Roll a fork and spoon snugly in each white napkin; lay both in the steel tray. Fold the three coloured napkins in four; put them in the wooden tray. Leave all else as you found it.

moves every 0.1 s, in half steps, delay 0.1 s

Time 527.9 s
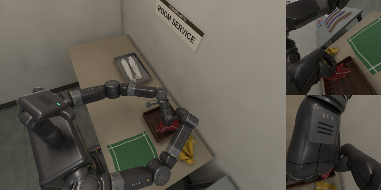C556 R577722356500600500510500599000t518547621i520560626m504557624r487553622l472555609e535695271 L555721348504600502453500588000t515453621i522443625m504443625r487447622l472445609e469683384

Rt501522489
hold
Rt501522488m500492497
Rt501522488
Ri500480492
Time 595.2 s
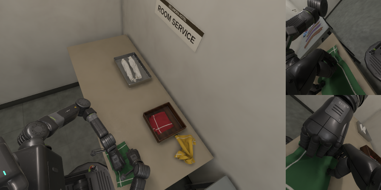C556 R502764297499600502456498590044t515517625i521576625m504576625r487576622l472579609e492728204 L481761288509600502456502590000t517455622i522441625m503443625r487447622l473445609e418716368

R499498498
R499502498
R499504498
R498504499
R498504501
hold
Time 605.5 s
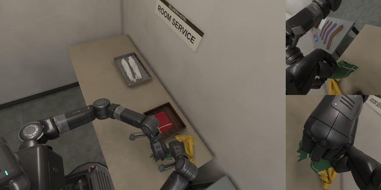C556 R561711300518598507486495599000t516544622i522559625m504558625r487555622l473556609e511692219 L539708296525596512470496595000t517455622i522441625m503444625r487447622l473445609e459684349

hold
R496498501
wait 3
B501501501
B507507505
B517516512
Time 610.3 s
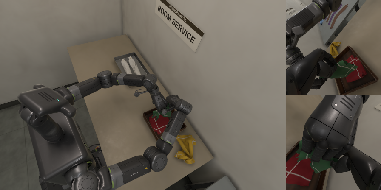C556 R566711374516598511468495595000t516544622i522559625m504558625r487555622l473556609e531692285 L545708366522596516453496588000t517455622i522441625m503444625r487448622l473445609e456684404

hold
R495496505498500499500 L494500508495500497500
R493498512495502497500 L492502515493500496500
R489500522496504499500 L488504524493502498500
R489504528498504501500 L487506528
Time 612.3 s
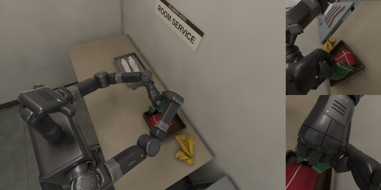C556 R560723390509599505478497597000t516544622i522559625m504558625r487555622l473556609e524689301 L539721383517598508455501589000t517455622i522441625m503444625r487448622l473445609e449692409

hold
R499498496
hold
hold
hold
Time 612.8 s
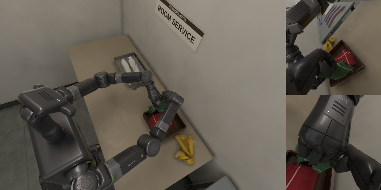C556 R561724390510599505478497597000t516544622i522559625m504558625r487555622l473556609e524689301 L540721383517598508455501589000t517455622i522441625m503444625r487448622l473445609e449692409

hold
hold
hold
hold
hold
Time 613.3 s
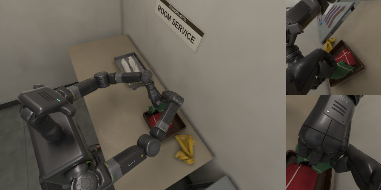C556 R561724390510599505478497597000t516544622i522559625m504558625r487555622l473556609e524689301 L540721383517598508455501589000t517455622i522441625m503444625r487448622l473445609e449692409

hold
hold
R498504494 L499504496
R498510492498500501500 L500510494501500502500
R501516489 L501516489
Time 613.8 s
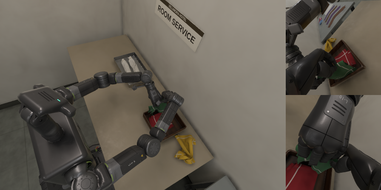C556 R561724390510599505478497597000t516544622i522559625m504558625r487555622l473556609e524690301 L540721383518598508455501589000t517455622i522441625m503444625r487448622l473445609e449692409

R505520486 L505520486
R508522477 L509522479
R511520472 L511520472
R512520470 L512520468
R512520468 L512522468
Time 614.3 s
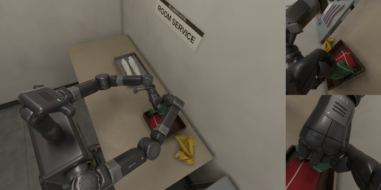C556 R563730386509599504478498597000t516544622i522559625m504558625r487555622l473556609e525694297 L542727379517598508455500589000t517455622i522441625m503444625r487448622l473445609e451694406

R510520470 L511522472
R511522472 L511524472
R510522475 L511526472
R511524472 L512526474e512506484
R511524472 L510524475
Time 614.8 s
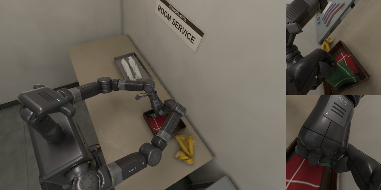C556 R566736379509599504478498597000t516544622i522559625m504558625r487555622l473556609e526699291 L545734371516598509455500589000t517455622i522441625m503444625r487448622l473445609e454698401

R511524472 L510524475
R509524473 L509526473
R509522473 L511526472
R511524472 L512526474
R512522474 L511524472
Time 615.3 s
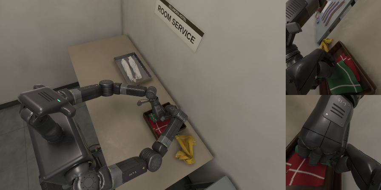C556 R569743371509599504478498597000t516544622i522559625m504558625r487555622l473556609e527703286 L548741365516598509455500589000t517455622i522441625m503444625r487448622l473445609e457700397

R509522473 L510524475
R511524472 L509526473
R511522472 L509526473
R510522475 L511524472
R511522472 L512526474
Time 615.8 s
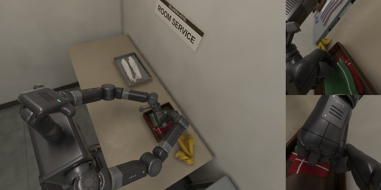C556 R573749364509599504478498597000t516544622i522559625m504558625r487555622l473556609e527707281 L552749357516598508455500589000t517455622i522441625m503444625r487448622l473445609e460703391

R511520472 L511524472
R510516475 L510520475
R506514478 L507516479
R506508484 L504512484e509496487
R503504489 L503508489e508492492
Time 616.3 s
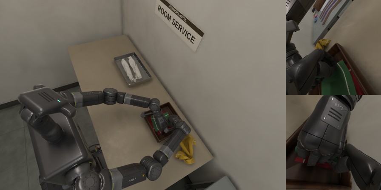C556 R576755358509599504478498597000t516544622i522559625m504558625r487555622l473556609e527709277 L555755351516598509455500589000t517455622i522441625m503444625r487448622l473445609e463704384

hold
R498500499 L498498499
hold
hold
R496496501
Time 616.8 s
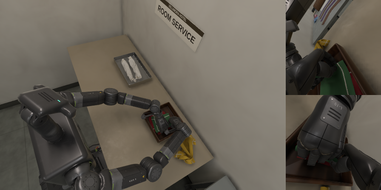C556 R577756356509599504478498597000t516544622i522559625m504558625r487555622l473556609e527710276 L556756349517598509455500589000t517455622i522441625m503444625r487448622l473445609e464704383

hold
R496496501
R495496504 L496496501
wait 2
L496498501
hold
Rt502522489i498484494 Lt502478489i498516494m501507497r500499500
Rt501511496i498489497m500495499r500501500l500502500 Lt500489495i498511496m501504498r500497500l499498501
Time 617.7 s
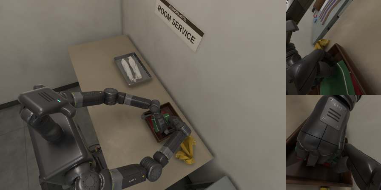C556 R577756357509599504478498597000t516544622i522559625m504558625r487555622l473556609e527710276 L556756349517598509455500589000t517455622i522441625m503444625r487448622l473445609e464704384

Rt499494501i499499499m500501500r500506500l500507500 Lt499506501i499501499m501497500r500492500l499493501
R498496499t499488503i500502500m500503501r500507500 L498496499t498512502i499498500m500495500r500492500l500491500
R498494499t499486502i500504500m500504500r500507500l500506500 L499494498t498514502i500497500m500495500r500493500l500494500e504488501
R499492496t500487502i500507501m500506501r500506500l500506500 L499490496t499513502i500493501m500494501r500494500l500493500e505484503
R501488496t500494500i500504500m500504500l500504500 L499488496t500506501e505484503
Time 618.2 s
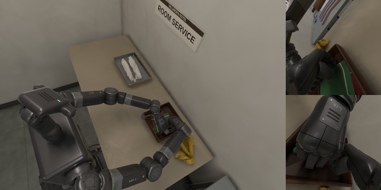C556 R577756356509599504478498597014t515532624i521561625m504561625r487562622l472564609e527710276 L556756349517598509455500589014t515467624i521439625m504438625r487438622l472437609e464703384

R500484494t500496500i500505500m500505500r500505500l500505500 L498486494t500505500i500495500m500495500r500495500l500494500e504486501
R500478494i500503500 L501478496i500497500m500496500r500496500e506484500
R500470494t500497500i500503500m500503500r500503500l500504500 L500468494t500503500i500497500r500496500l500497500e507482502
R499460496i500502500m500502500l500502500 L498462494
R497452497e512478492 L498452499m500499500
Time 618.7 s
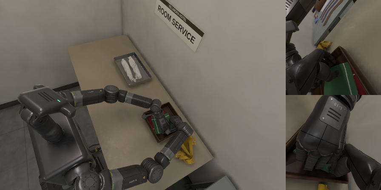C556 R578751355509599504478498597026t515526624i521567625m504567625r487568622l472570609e529708275 L556751347516598509455500589027t515474624i521432625m504432625r487432622l472430609e465699385

R500448494t500499500i500501500m500502500r500501500l500501500e514476490 L494448502499498498500t500501500i500499500m500499500r500499500l500499500
R505448482t500499500i500501500m500501500 L486452504498490499500m500499500
R510456470t500498500i500502500m500502500r500502500l500502500 L479460506496484501500t500502500i500498500m500498500r500499500l500498500
R515462456m500501500 L472464510496482501500i500499500
R515474450500504500500t500498500m500502500r500502500l500502500 L466470511496482499500i500498500m500498500r500498500l500498500
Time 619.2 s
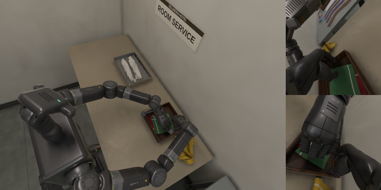C556 R580739350509599504478498597031t515524624i521570625m504570625r487570622l472572609e532704271 L554739348516598508448501585030t515476624i521430625m504430625r487430622l473428609e463694391

R514480444502514501500i500501500m500501500 L462474514496482499500i500499500
R512486445503524503500t500498500i500501500m500501500r500502500l500502500 L460478513496484501500t500502500i500498500m500499500r500498500l500498500
R511490443503532503500i500501500m500501500l500501500 L459482516498482501500i500499500m500499500
R509492444503536503500t500498500i500502500m500502500l500501500 L459484516498482499500i500499500m500498500r500499500l500498500
R509494442503536503500m500501500l500501500 L457488516496482499500i500499500
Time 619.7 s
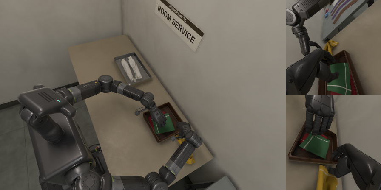C556 R584735335508600504496496600035t515522624i521571625m504572625r487572622l472574609e532706257 L544734352515598508434504575034t514478624i521428626m504428625r487428622l473426609e455694402

R504496441503536503500t500498500i500502500m500502500r500501500l500502500 L457490516496484501500t501502500i500498500r500498500e464494535
R503500441505536503500m500501500 L457492518496484501500m500499500l500499500
R496502441505536503500i500501500m500502500r500502500l500502500 L457492516496482501500t500502500m500499500l500498500
R492504442503536503500i500501500m500501500 L457494516496482501500i500499500m500499500
R489506443503536503500t500498500i500502500m500501500r501502500 L457494516496482499500t500502500i500499500m500498500r500499500
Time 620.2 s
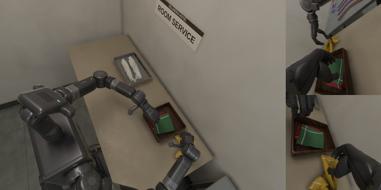C556 R585735320507600506529492595039t515520624i521574626m504574625r487574622l472576609e528711239 L533732356514599507423506564038t515480624i521426626m504426625r487426622l473423609e445693411

R483508445503536503500m500501500l500501500 L455496517498482499500i500499500
R478510450503532503500m500502500r500502500l500502500 L459498516498484501500t500502500i500498500m500498500r500498500l500499500
R474510459503530503500i500501500 L462498514498486501500
R477508469503524503500t501498500i500501500r500502500l500502500 L470498510498488501500t500502500i500498500m500499500r500498500l500498500
R480506479501518504500i500501500m500501500 L477498508498492501500m500499500
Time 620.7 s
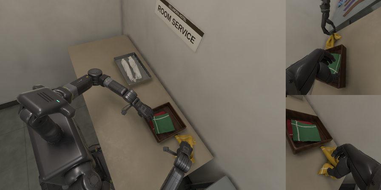C556 R580738307506600507557491582043t514518624i521576626m504576626r487576622l472579609e521713223 L523731359514599507415508552043t515482624i521424626m504424626r487424622l473422609e436695417

R484502488501512502500 L485498506498494501500
hold
L496498501
hold
hold
hold
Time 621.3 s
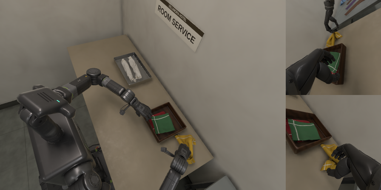C556 R578739304506600507562491578045t515517624i521576626m504577626r488577622l472579609e519714219 L521731360513599506413508548045t515483624i521423626m504423626r487423622l473421609e433695418

R496498499500506500500m500499500r500499500l500499500
R495502495502512499500
R494504493504520499500
R494506493504526501500
R492506494504530501500t500501500
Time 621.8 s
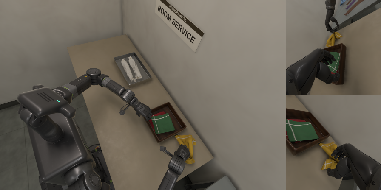C556 R577740303506599508570489570045t515517624i521576626m504576626r488577622l472579609e517715218 L521731360513599506413508548045t515483624i521423626m504423626r487423622l473421609e433695418

R492508492506534500500
R492508492506536498500
R492510492506536498500
R492510494506536500500
R492510494504536501500
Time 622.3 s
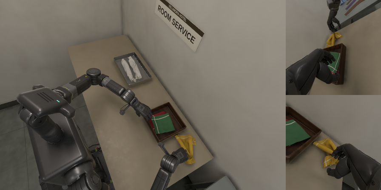C556 R576743301509599512589486544044t515518624i521576626m504576626r488577622l472579609e513720218 L521731360513599506413508548045t515483624i521423626m504423626r487423622l473421609e433695418

R493510496504536501500
R495512495506536500500
R495514495506536500500
R493512496504536499500
R493512496504538499500e493522527
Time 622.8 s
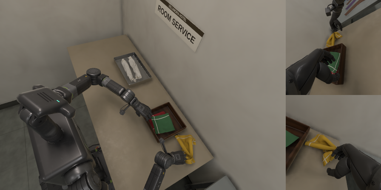C556 R575746300513598513598486512044t515518624i521576626m504576626r488577622l472579609e510727223 L521731360513599506413508548045t515483624i521423626m504423626r487423622l473421609e433695418

R495512497506538500500i500499500
R497512497506536500500
R495512497504534501500
R495512497504536501500
R497512497506536500500
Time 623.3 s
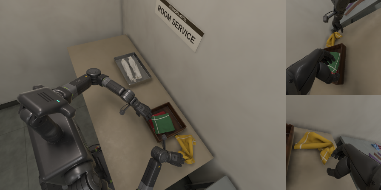C556 R574750299517598514597486479043t515518624i521576626m504576626r488577622l472579609e507733231 L521731360513599506413508548045t515483624i521423626m504423626r487423622l473421609e433695418

R496514499506536500500
R496512499504536499500
R498512499504536499500
R498512499506536500500
R498514499506536500500
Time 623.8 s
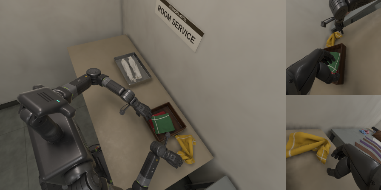C556 R574754298521597512584488447043t515518624i521576626m504576626r488577622l472579609e505738241 L521731360513599506413508548045t515483624i521423626m504423626r487423622l473421609e433695418

R498512499504532501500e498504532
R498512501502520499500
R500512500
R498512499500500500500
R498508499
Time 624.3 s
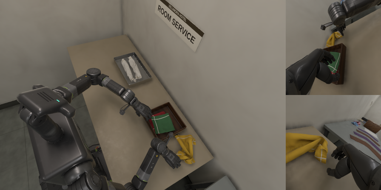C556 R575758298524597511573490432043t515518624i521575626m504576626r488577622l472579609e503739248 L521731360513599506413508548045t515483624i521423626m504423626r487423622l473421609e433695418

R498506499
R500504500
hold
R498498501
hold
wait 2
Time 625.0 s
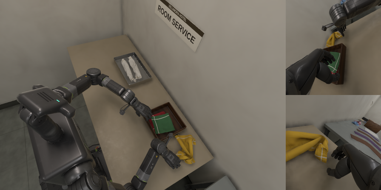C556 R574760298523597511573490432043t515518624i521575626m504576626r488577622l472579609e503740247 L521731360513599506413508548045t515483624i521423626m504423626r487423622l473421609e433695418

hold
R499498498
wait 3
R501500502500502500500t500502500i500498500m500499500r500499500l500499500
R504502505502504499500t500507499i500496499m500498499r500498500l500498500
R509504512502506499500t500501500i500499500m500499500
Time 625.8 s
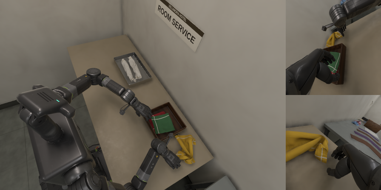C556 R575760298523597511572490432042t515518624i521574626m504576625r488576622l472578609e503740247 L521731360513599506413508548045t515483624i521423626m504423626r487423622l473421609e433695418

R512504515502508501500t500505500i500497500m500498500r500498500l500498500
R515504517502510501500t500498500i500501500m500499500
R515504519502510501500t500499500i499500500
R515502519502510499500i500501500m500499500
R514500519502510499500m500501500r500499500l500499500
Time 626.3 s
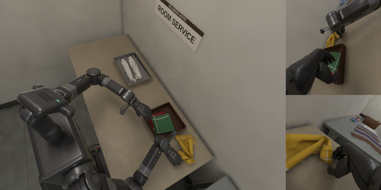C556 R579762303523597511567493426038t515521624i521573625m504574625r488574622l472576609e504739254 L521731360513599506413508548045t515483624i521423626m504423626r487423622l473421609e433695418

R510498514502506501500t500504500i500498500m500499500r500494500l500494500
R505496509502504501500t500501500i500499500r500499500l500499500
R501498504t500503500i500498500r500496500l500496500
Rt500499500i500501500r500503500l500503500
Rr500502500
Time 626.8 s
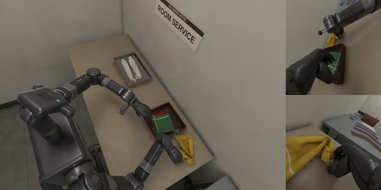C556 R581762306523597512564494423034t515523624i521571625m504573625r488570622l472572609e506738260 L521731360513599506413508548045t515483624i521423626m504423626r487423622l473421609e433695418

Ri500501500
Ri500499500m500499500r500499500l500499500
Rt500501500i500499500m500499500r500495500l500495500
R500496500499500498500t500508499i500496500m500498500
Rt500502500i500497500m500497500r500497500l500498500
R500496500t500501500i500499500m500499500r500497500l500497500
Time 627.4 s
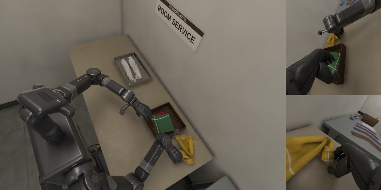C556 R581762306524596512564494423030t515525624i521570625m504571625r488568622l472571609e506738260 L521731360513599506413508548045t515483624i521423626m504423626r487423622l473421609e433695418

R501496502t501508499i500495499m500497500r500497500l500496500
Rt500501500i500497500m500497500r500497500
R501498502t500502500i500496500m500495500r500496500l501496500
Rt499501501i500497500m500495500r500496500l501496500
R501496502i500496500m500495500r500496500l500496500
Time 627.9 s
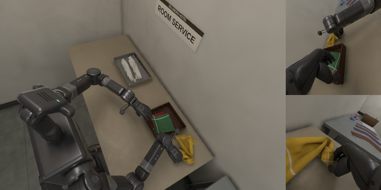C556 R582762306524597511564494423023t516528624i521565625m504566625r488564622l472566609e506737260 L521731360513599506413508548045t515483624i521423626m504423626r487423622l473421609e433695418

R501496502t500503500i500496500m500495500r500496500l500496500
Rt500504500i500496500m500495500r500496500l500496500
Rt500504500i500496500m500495500
Ri500496500
Rt500504500
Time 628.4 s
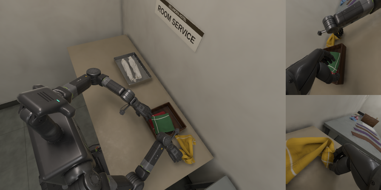C556 R582762306524596511564494423010t515533624i521559625m504558625r488558622l473560609e506737261 L521731360513599506413508548045t515483624i521423626m504423626r487423622l473421609e433695418

Rt501511497i500495499m500497499r500495500l500496500
Rt502521492i499490496m500494498l500495500
Rt503529486i499485493m501491496r500495500l500495500
Ri499486494
Rt503521489
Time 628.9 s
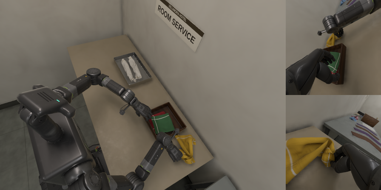C556 R582762306524596512564494423000t515547620i520555624m504551623r488553622l472555609e506737261 L521731360513599506413508548045t515483624i521423626m504423626r487423622l473421609e433695418

Rr500499500l500499500
Ri500485494m500495498r500498500l500498500
Rt504519490
hold
Ri498485494m500495498
hold
Rt503514493i498487494m500496498r500501500l500501500
Rt502503499i500494498m500501500r500504500l500504500
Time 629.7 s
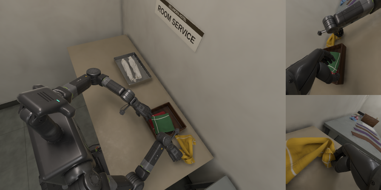C556 R582762306524596512564494423000t514548620i520555625m504551623r488550622l472552609e506737260 L521731360513599506413508548045t515483624i521423626m504423626r487423622l473421609e433695418

Rt501487503i501505500m500508501r500510500l500509500
Rt501483505i500507501m500511502r500508500l500511500
Rt501481504i500507500r500508500
Rt500491502r500505500
Rt500498500i500501500m500501500l500502500
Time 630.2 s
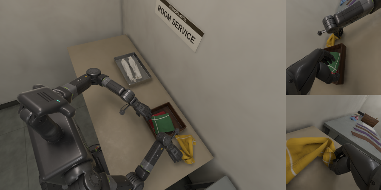C556 R582762306524596511564494423016t515531624i521562625m504562625r488561622l472564609e506737260 L521731360513599506413508548045t515483624i521423626m504423626r487423622l473421609e433695418

Rm500501500
R501498502t500498500i500503500m500504500r500504500l500504500
R503498503t500499500i500501500m500501500r500501500l500501500
R504498505t500495500i500505500m500505500r500505500l500505500
R504500507m500503500
R504500507t500497500
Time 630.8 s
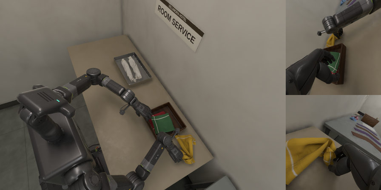C556 R583762307524596511564494423021t515529624i521565625m504565625r488565622l472567609e507737261 L521731360513599506413508548045t515483624i521423626m504423626r487423622l473421609e433695418

R504500507
hold
hold
hold
R502496501499500502500
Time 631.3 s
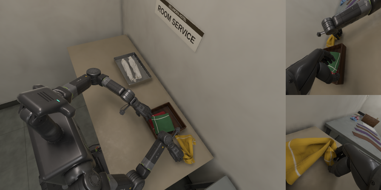C556 R584762309524596511564494423027t515526624i521568625m504568626r488568622l472570609e507736263 L521731360513599506413508548045t515483624i521423626m504423626r487423622l473421609e433695418

R505496503t500501500i500499500m500499500r500499500l500499500
R507496504
R505500503
hold
hold
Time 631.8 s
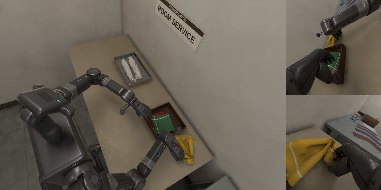C556 R586763309522597511564494423025t515527624i521567625m504567625r488568622l472570609e509735264 L521731360513599506413508548045t515483624i521423626m504423626r487423622l473421609e433695418

Rt500503500i500497500m500498500r500497500l500497500
Rt500505499i500498499m500498499r500494500l500494500
Rt500502500i500498500m500498500r500498500l500498500
Rt500504499i500498500m500498500r500495500l500496500
Rt501510497i500495499m500497499l500497500
Rt500502500i500497500m500497500r500499500l500499500
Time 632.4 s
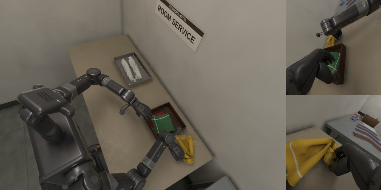C556 R586762309522597511564494423019t515530624i521564625m504564625r488563622l472565609e509735264 L521731360513599506413508548045t515483624i521423626m504423626r487423622l473421609e433695418

Rt500504499i500497499m500498499r500498500l500497500
Rt499495502i500501501m500499501r500502500l500501500
Rt500502500i500499500m500499500r500497500l500497500
Rt501511496i500494498m500497499r500497500l500497500
Rt500501501i500498500m500498500r500499500l500499500
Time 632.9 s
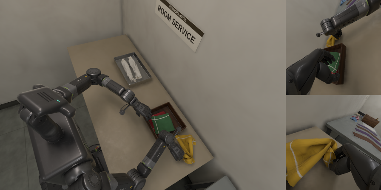C556 R586763309522597511564494423011t515535623i521561625m504561625r488560622l472562610e509735264 L521731360513599506413508548045t515483624i521423626m504423626r487423622l473421609e433695418

Rt501505499i500497500m500498500r500497500l500497500
Rt501510497i500495499m500497499
Rt502517493i499491497m500494498r500496500l500496500
Rt501514494i499492497
Rt502514494i499491497m500496499r500498500
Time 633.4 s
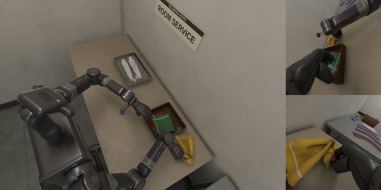C556 R586762309522597511564494423000t515544621i521556624m504555623r488556622l472557610e509735264 L521731360513599506413508548045t515483624i521423626m504423626r487423622l473421609e433695418

Rt503516493i500488496m500497499r500498500l501499500
Rt504519490i500486494m500496498l501498500
Rt504520490i499485494m500495499r500498500
Rl500498500
Ri498485494r500498500
Rt504519490i499483493m501495498l500498500
Rr500498500
